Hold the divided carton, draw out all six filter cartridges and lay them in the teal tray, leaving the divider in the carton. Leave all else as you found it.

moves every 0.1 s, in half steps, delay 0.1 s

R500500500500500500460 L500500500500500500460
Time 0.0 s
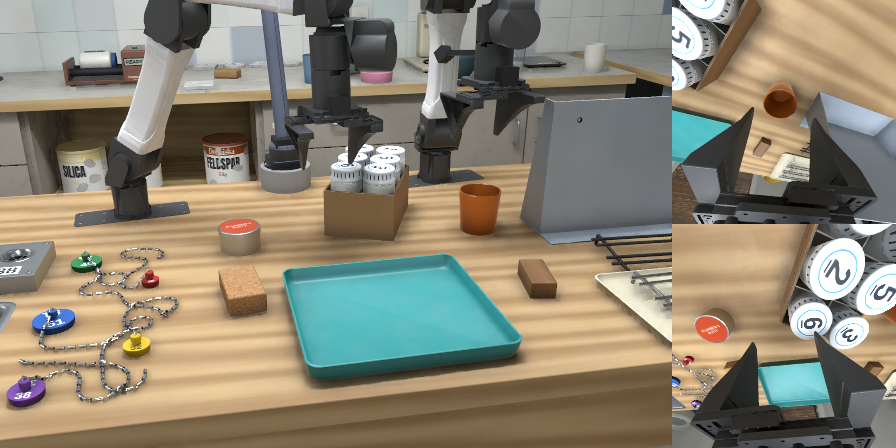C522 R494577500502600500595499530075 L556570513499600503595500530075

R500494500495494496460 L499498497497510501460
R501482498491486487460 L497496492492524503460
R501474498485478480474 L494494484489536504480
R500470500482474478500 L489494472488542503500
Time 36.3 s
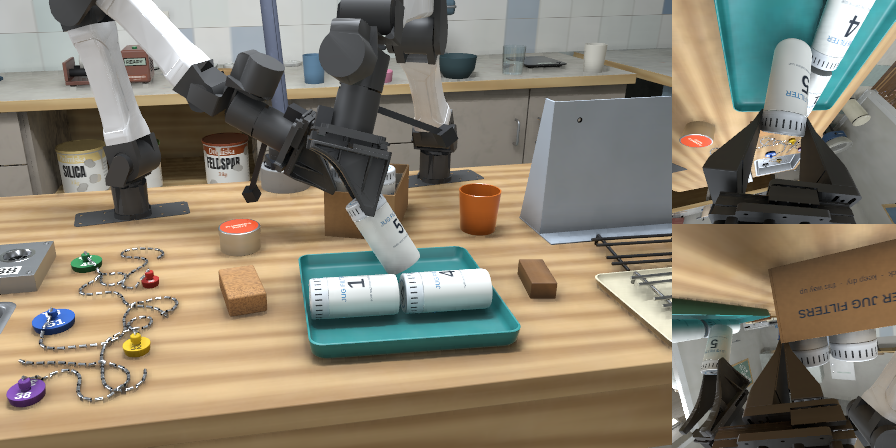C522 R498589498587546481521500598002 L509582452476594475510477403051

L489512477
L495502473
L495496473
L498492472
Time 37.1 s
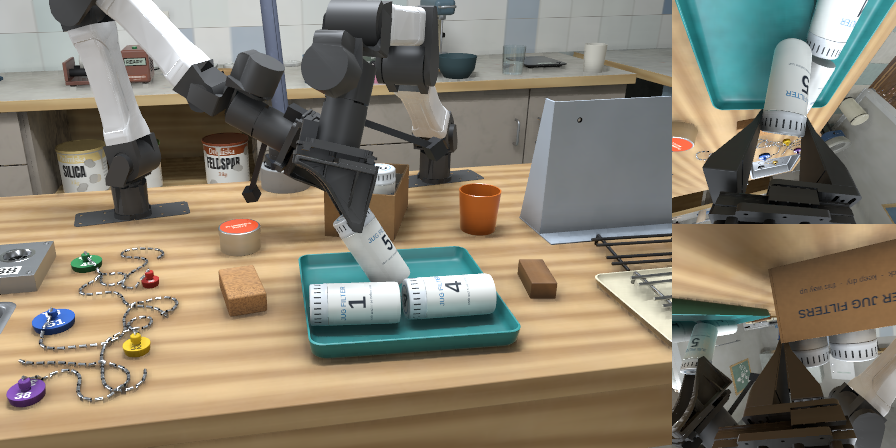C522 R498589498587546481521500598002 L507585446478595476510478403051

hold
L502482487
hold
L499474484
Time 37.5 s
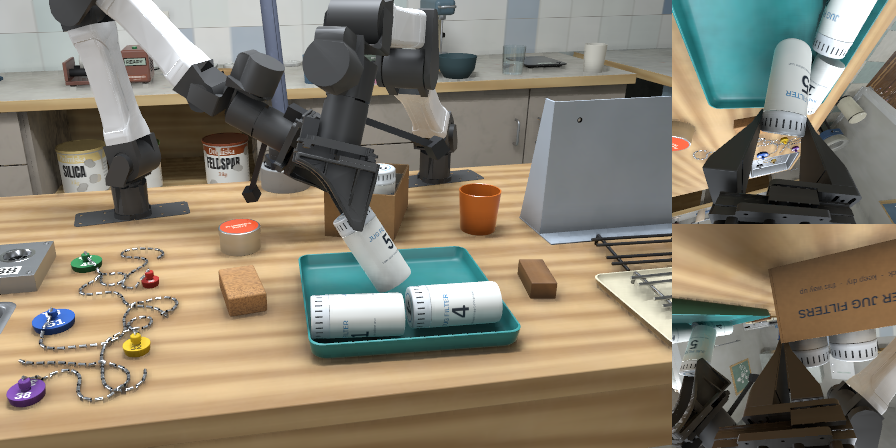C522 R498589498587546481521500598002 L508587446479595478510480403051

hold
hold
hold
hold
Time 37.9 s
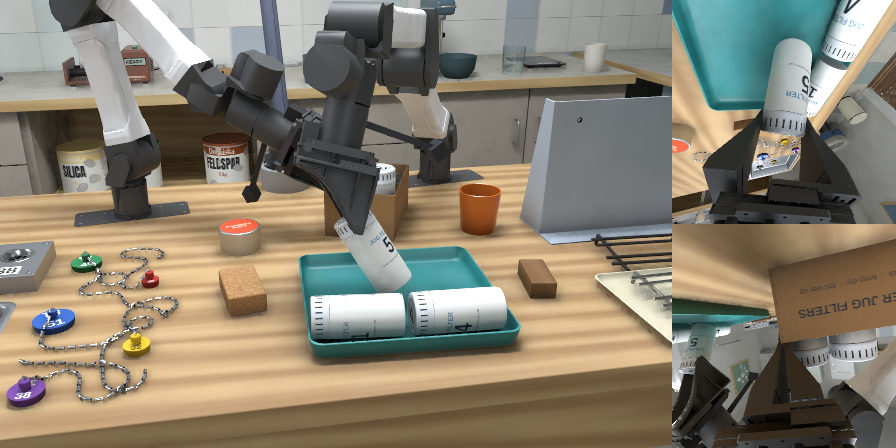C522 R498589498587546481521500598002 L507586445478595476510478403051

hold
hold
hold
hold
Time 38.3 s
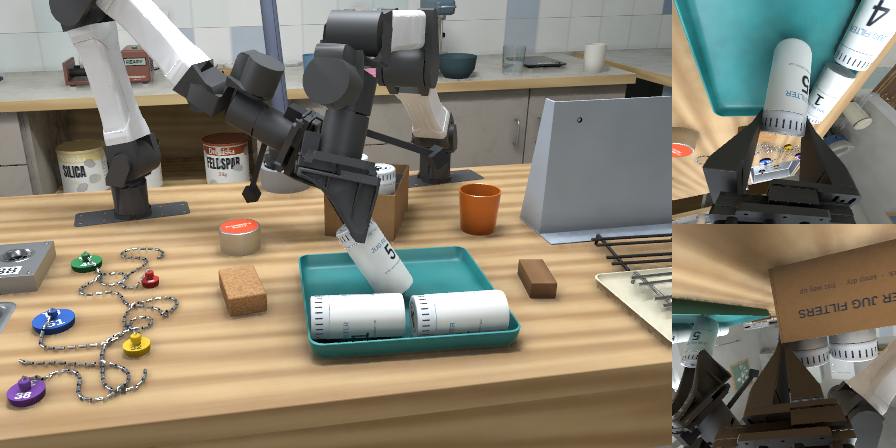C522 R498589498587546481521500598002 L507586445478595476510478403051

hold
hold
L503484493490500497508
L506490496486498491500
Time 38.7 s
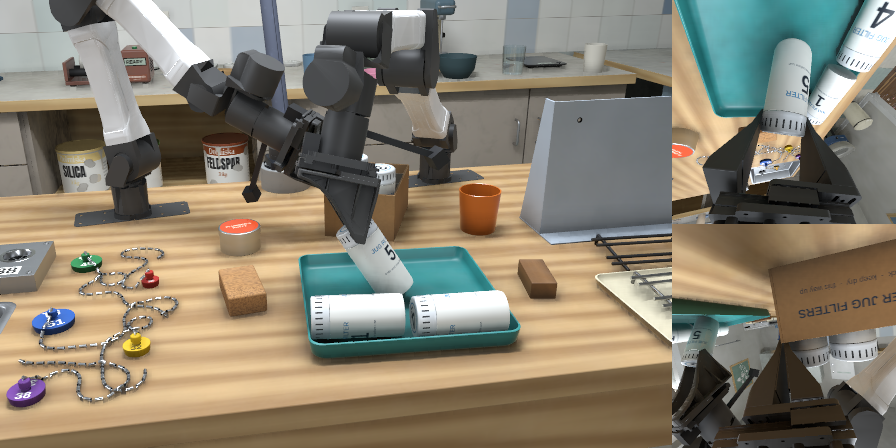C522 R498589498587546481521500598002 L507586445479595476510478403051

L513500502486496487500
L507520508489496486500
L492536512497498492500
L481552520506500496500
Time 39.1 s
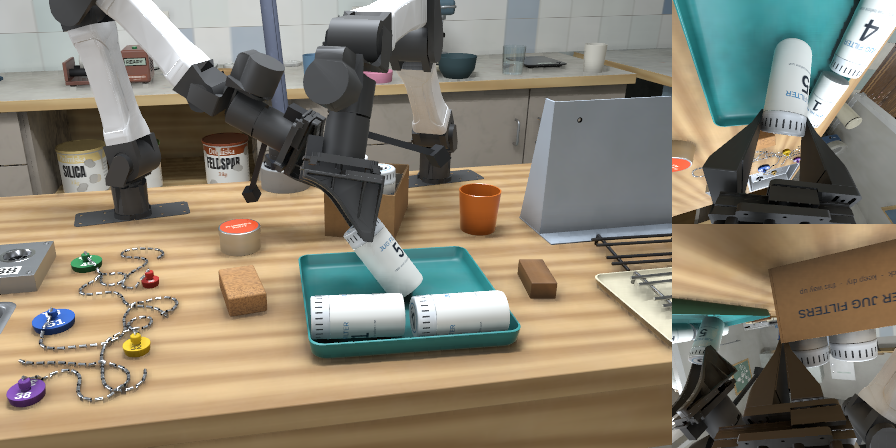C522 R498589498587546481521500598002 L508584444484592463510465407052

L476564522512500499500
L477576524516500499500
L477588524519500498500
L477594524521500499500
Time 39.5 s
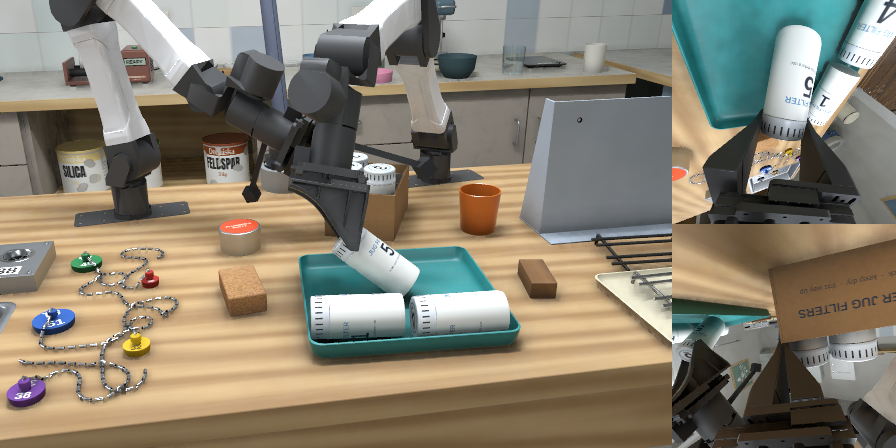C522 R498589498587546481521500598002 L501586442481589459509460409052

L480588519520498501500
L480574513518500504500
L479550501
L478548496508502506500
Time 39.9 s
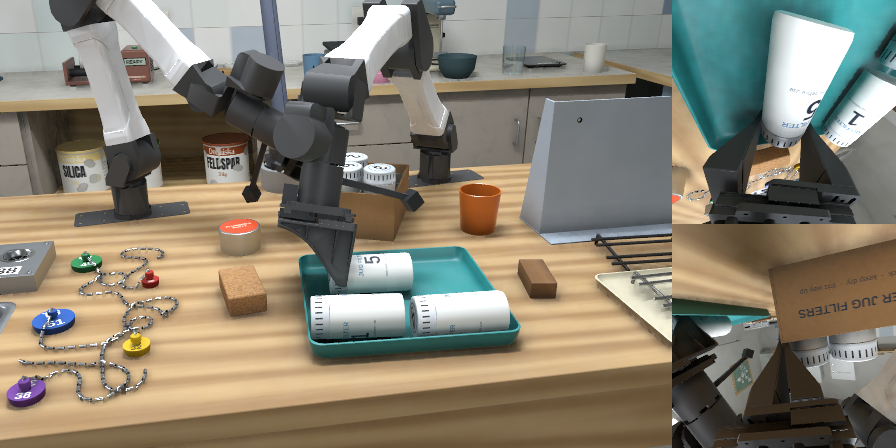C522 R498589498587546481521500598002 L497598442480591464509465407051

L483546494
L484546497506502505500
hold
L485532504506502505500
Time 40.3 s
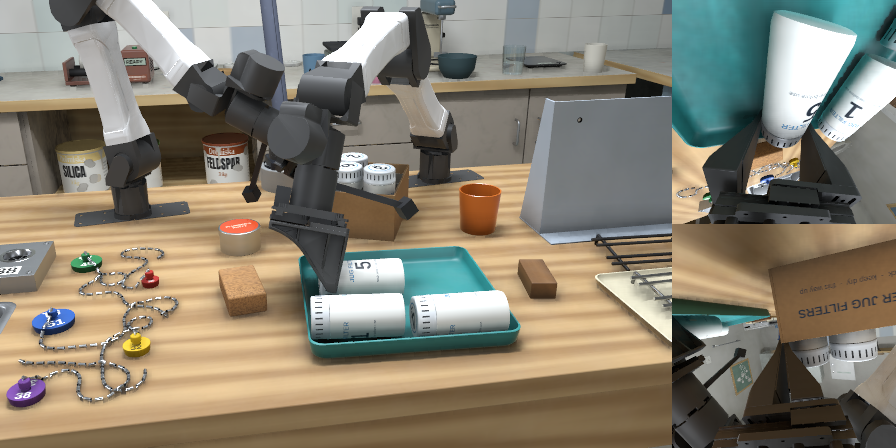C522 R498589498587546481521500598002 L497602441479591465509466406052

hold
hold
L477504493500500504500
L476498495498498499511
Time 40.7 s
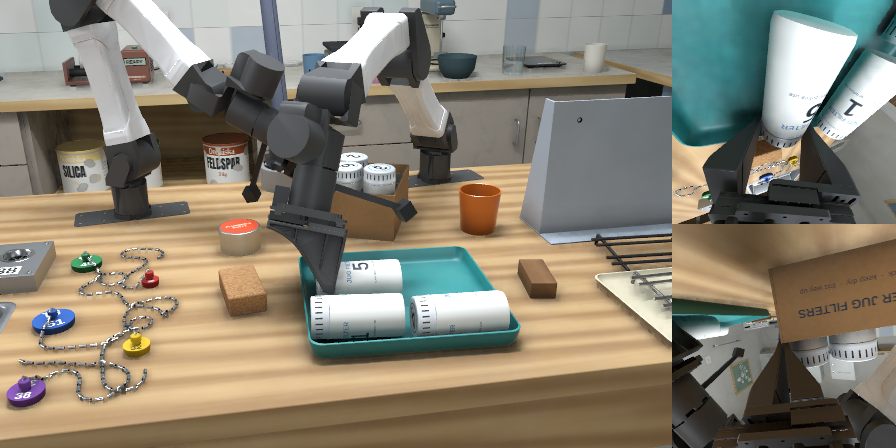C522 R498589498587546481521500598002 L496603441479592466509467406051

L482498500
hold
hold
L496496500
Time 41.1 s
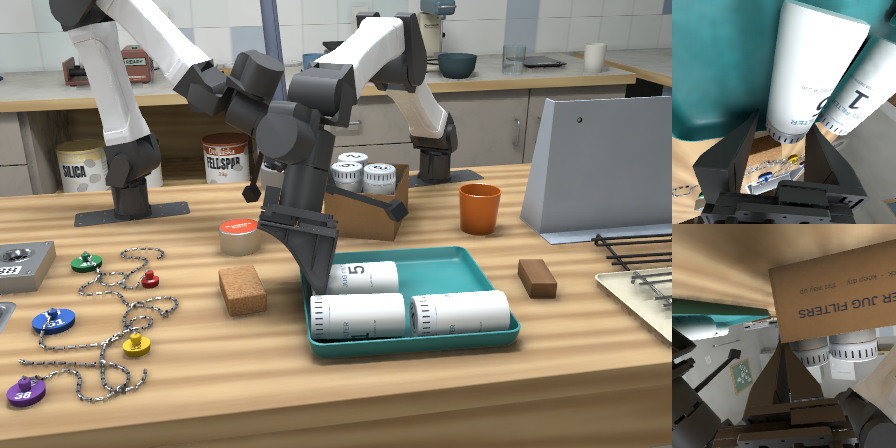C522 R498589498587546481521500598002 L494603441480592466510467406062

L496484503
L501468507
L503446512501498503500
L502424519498496508500
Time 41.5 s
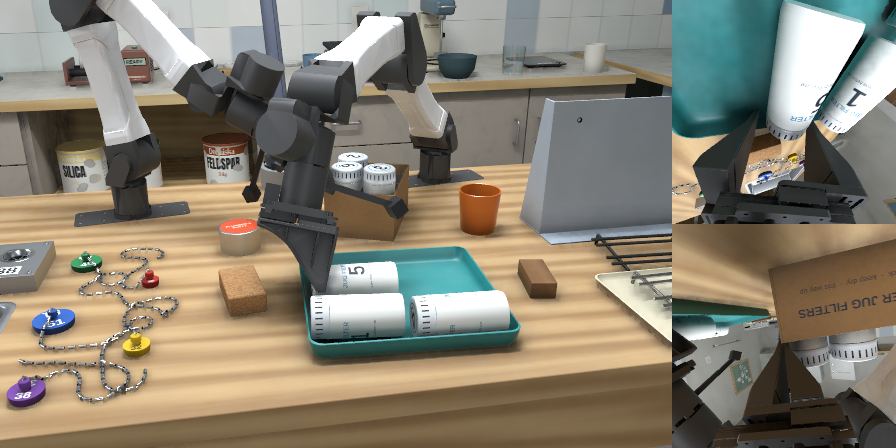C522 R498589498587546481521500598002 L495600442480592466510467406062

L504404533498492514500
L510394547497490521504
L520398565501488521500
L528408580505486518500
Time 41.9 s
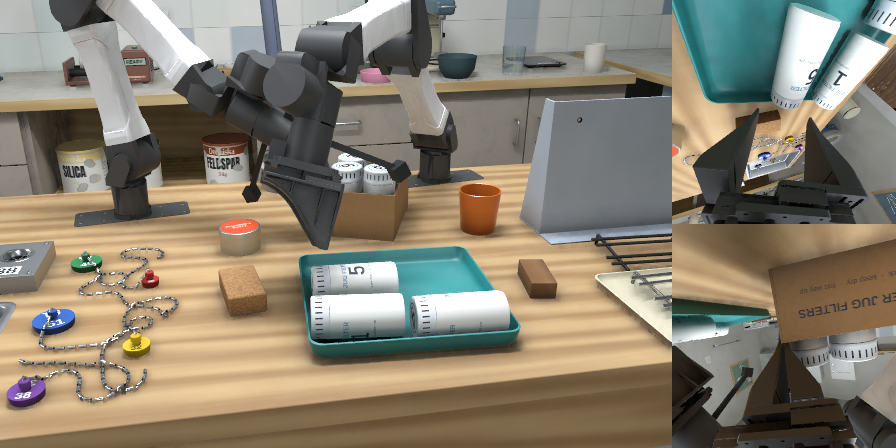C522 R498589498587546481521500598002 L496581450472589464519468407066

L532422595508488515500
L535432606509488513500
L535444612509490513500
L534454614509490513500
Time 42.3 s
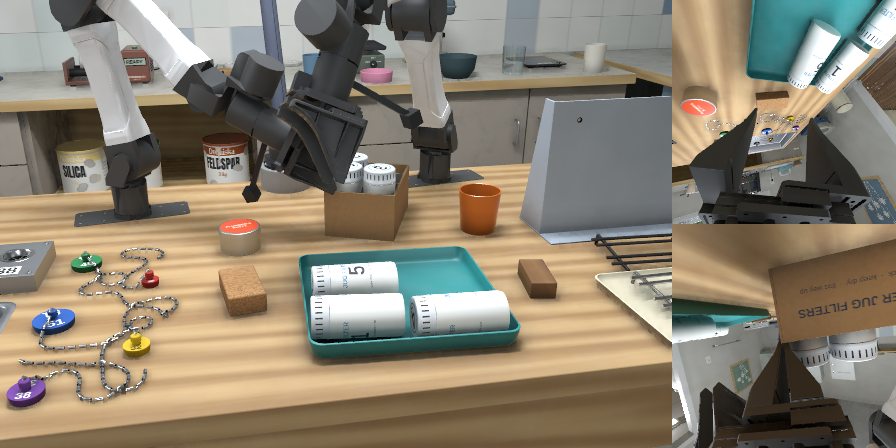C522 R498589498587546481521500598002 L502568468466587465528474408066

L535466621510490511500
L534478623510488511500
L536494628510488511500
L532508631512488512500
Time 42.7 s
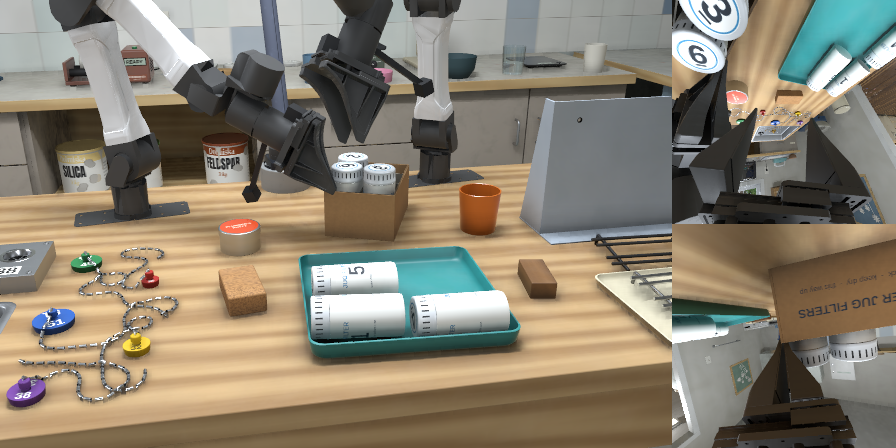C522 R498589498587546481521500598002 L508563487462586467535480409066

L525522628514488513500
L521534621513488515500
L511548610513486515500
L499556593515486516500
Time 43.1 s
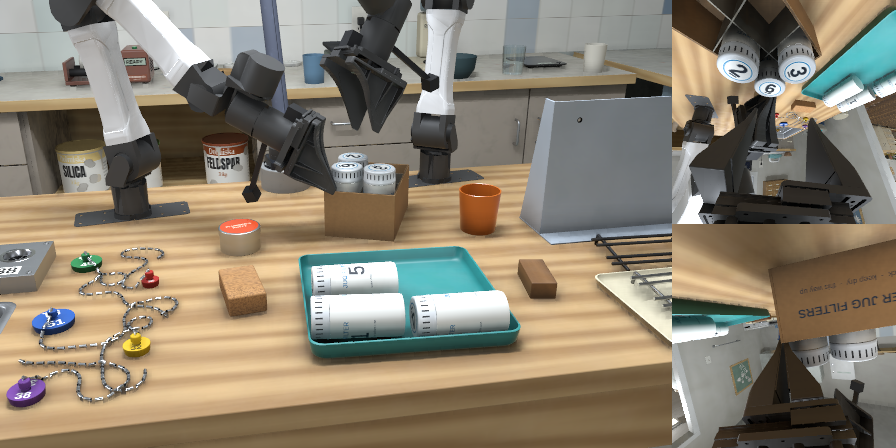C522 R498589498587546481521500598002 L513567510457585470544490410066

L485554559513486515500
L475546528509488513500
L480528508505492509500
L489512504
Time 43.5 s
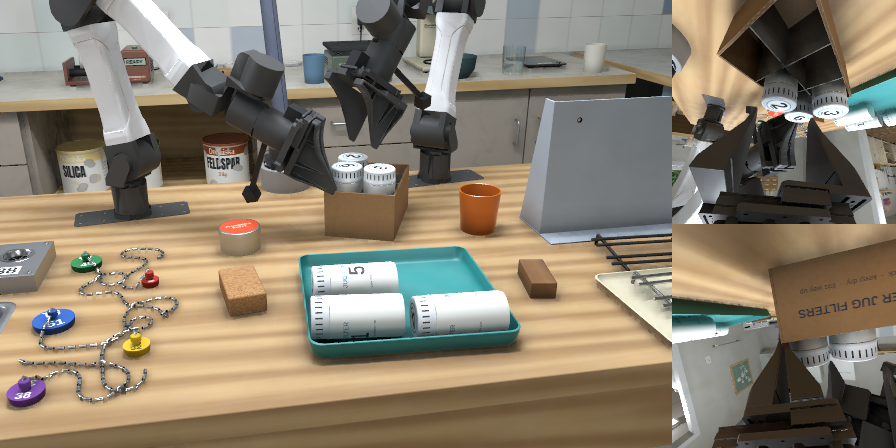C522 R498589498587546481521500598002 L510577519452583472551501414066

hold
hold
L496514500
L494526499
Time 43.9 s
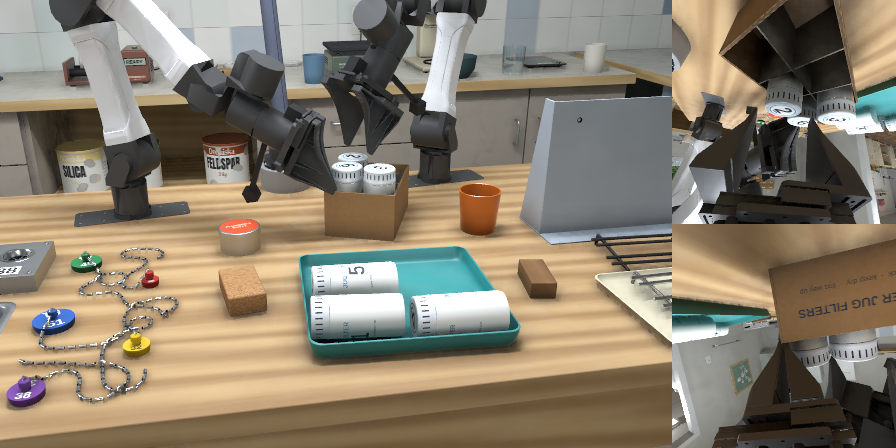C522 R498589498587546481521500598002 L509578519451582472552502415066

L492534498
L491534496
L491532496
L491530496
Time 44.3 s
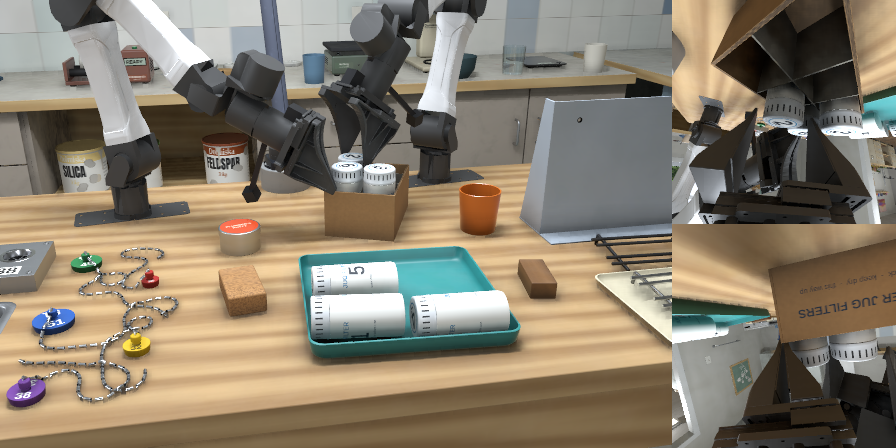C522 R498589498587546481521500598002 L508583519451582472552502415066

L495520497
hold
hold
L499504502500500500482
hold
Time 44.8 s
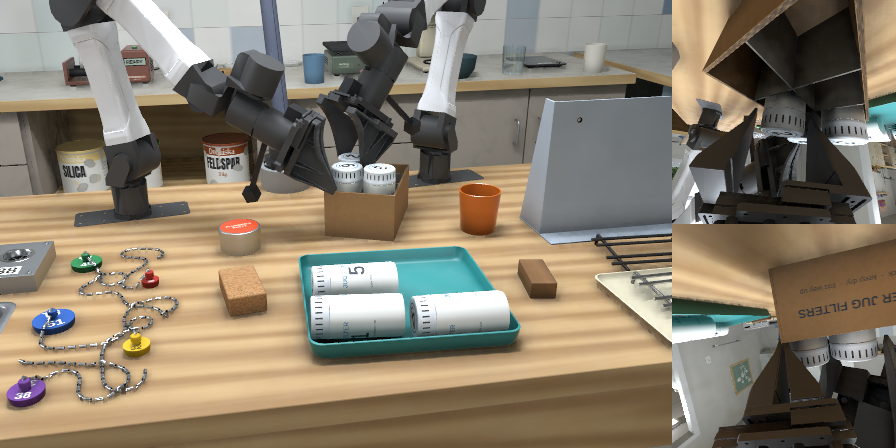C522 R498589498587546481521500598002 L507585518451582472552502414066

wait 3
L500502500500500500496
hold
hold
L499480502
L500456500
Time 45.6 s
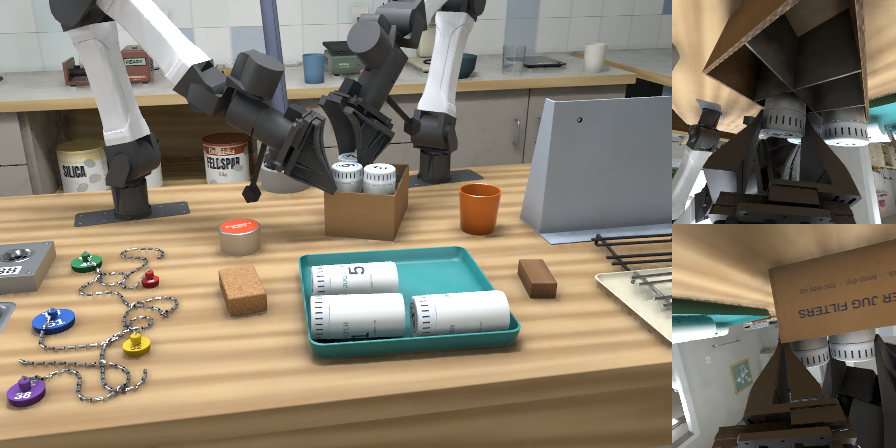C522 R498589498587546481521500598002 L507586518451582472552502415051

L497430496
L496420498
L496416498
L500414496497500501500
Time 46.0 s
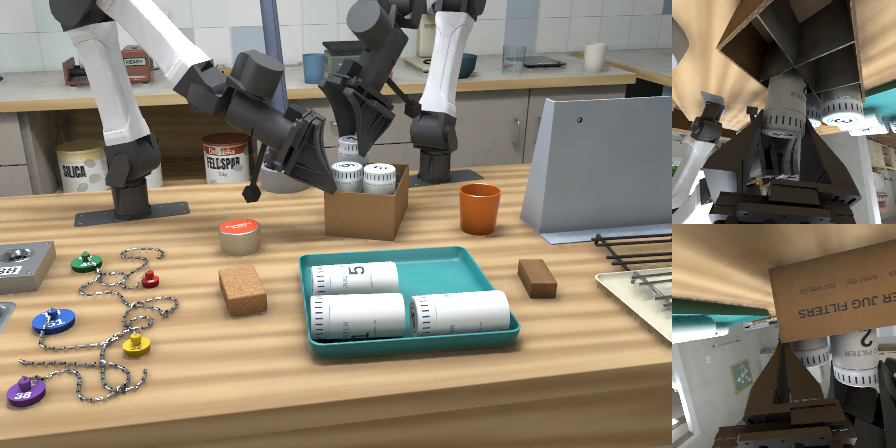C522 R498589498587546481521500598002 L507574518451583473552502415051

L512412493491502496500
L527408486485506490500
L537408460478510485500
L541412429476510480500
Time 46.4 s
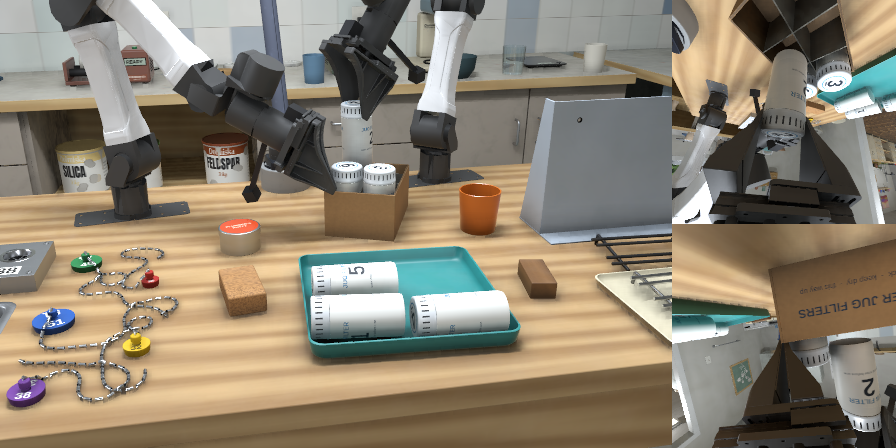C522 R498589498587546481521500598002 L511559517454583470550496413051

L538432398481510475500
L532454382484510472500
L530482374488510474500
L529502372493508474500
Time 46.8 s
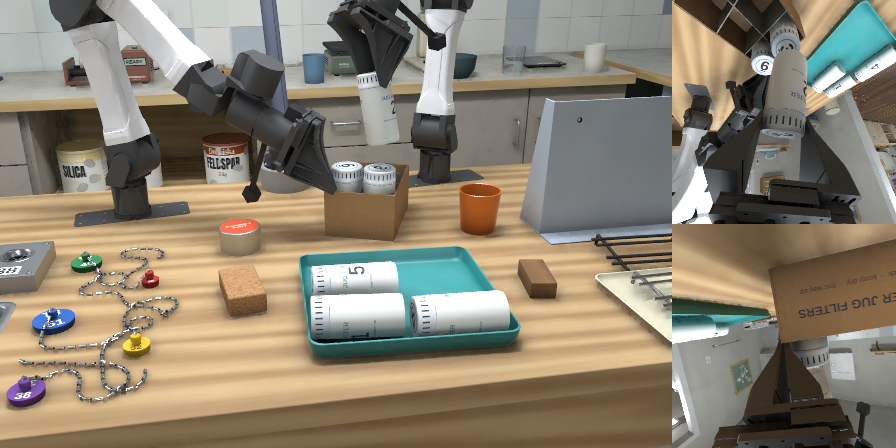C522 R498589498587546481521500598002 L517548499466586463542479412051

L530520374494508475500
L530534374496508476500
L532548382498508477500
L532558382501510476500
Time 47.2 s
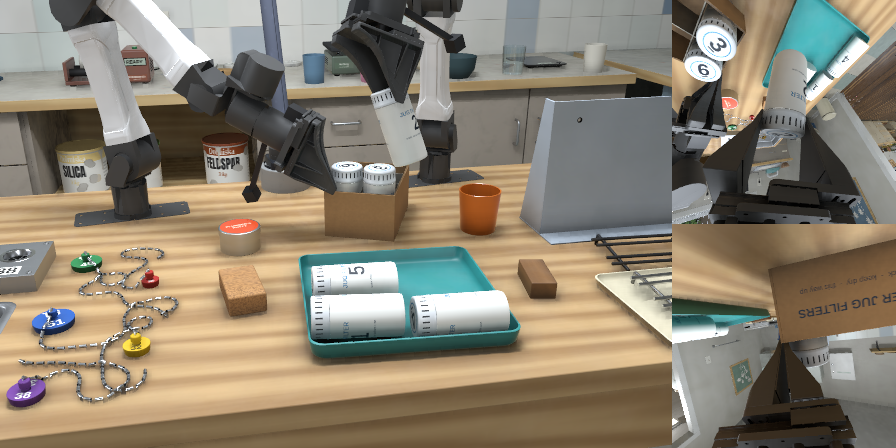C522 R498589498587546481521500598002 L522553476478590464533472410051

L534568392501510476500
L536574398501510476500
L536580413503510475500
L532578424504510473500
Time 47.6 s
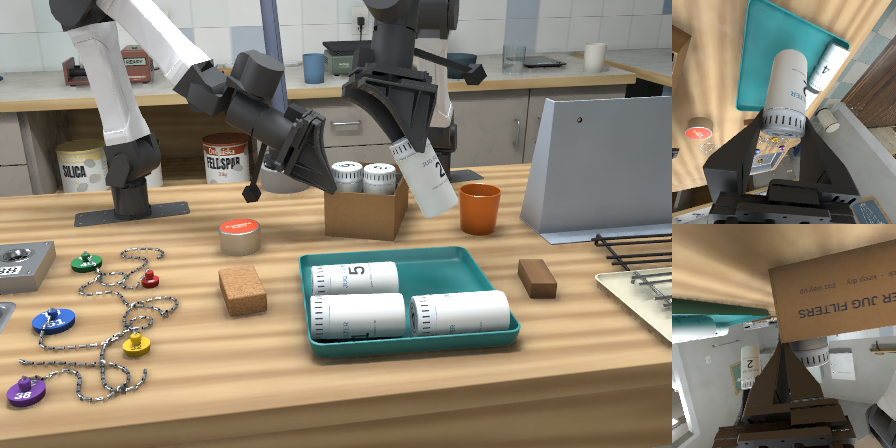C522 R498589498587546481521500598002 L528567458490594468523470407051

L523568442501512474500
L516550457499510475500
L515526474497506483500
L508508484
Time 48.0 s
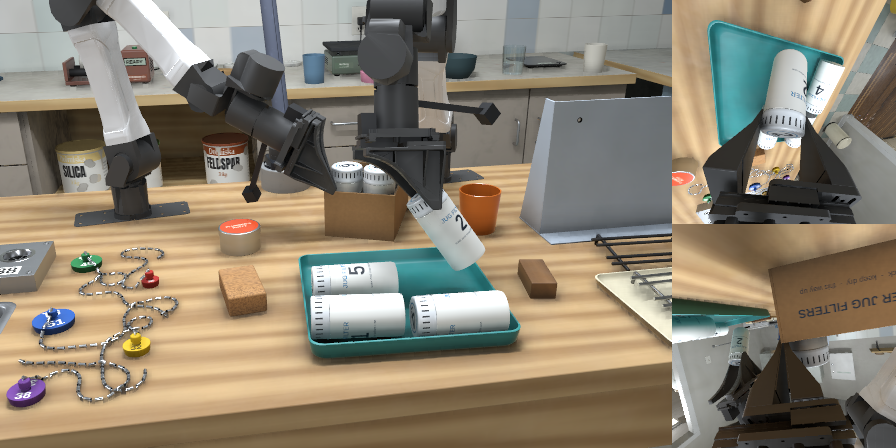C522 R498589498587546481521500598002 L532580449504596472512472405051

hold
hold
L500514491502500492508
L500532491505498485500
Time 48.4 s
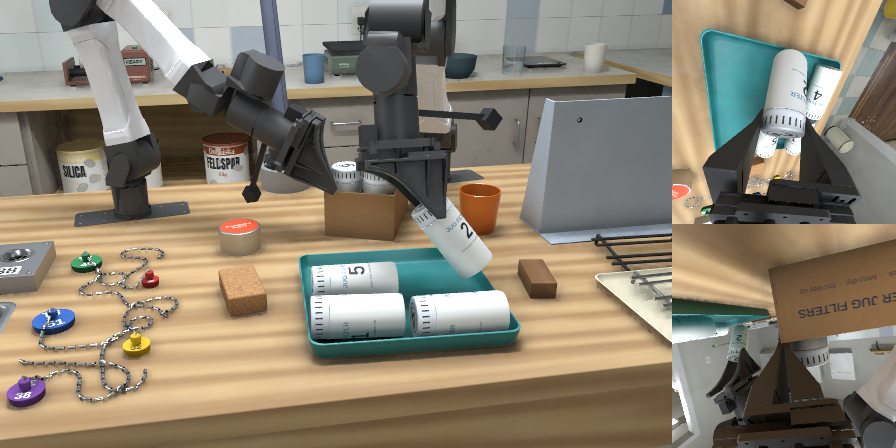C522 R498589498587546481521500598002 L532581449506596472511472405051

L500546491509496482500
L495546496508496484500
L488542497503498493500
L481540498499500502500
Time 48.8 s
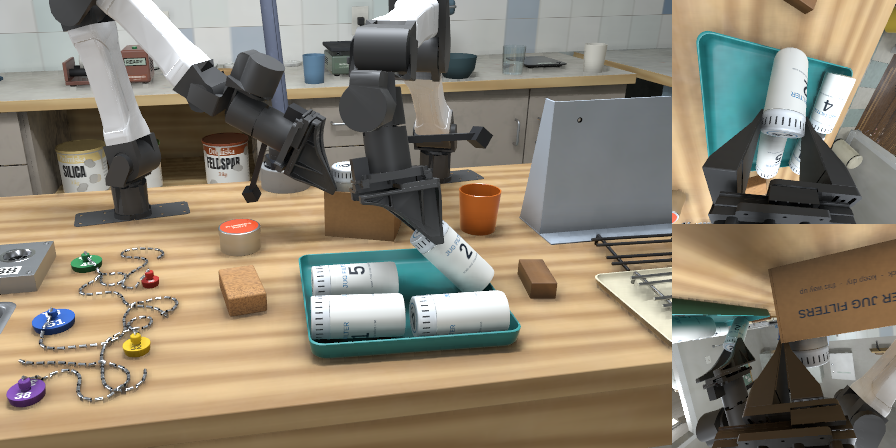C522 R498589498587546481521500598002 L531589448514596477510476404052

L483550498499502506500
L482560500503502508500
L482566500506502512500
L481566498506502512500
